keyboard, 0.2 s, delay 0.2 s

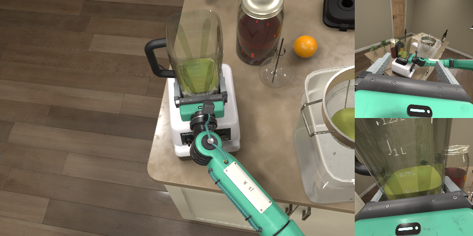R -44 897 534, -6 1 100, 100 0 6, 106. L -404 574 270, 89 21 40, 40 5 -91, 110. Camera 1146, -10 90 42, 99 11 0

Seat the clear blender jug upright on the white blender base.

R> r1 z4
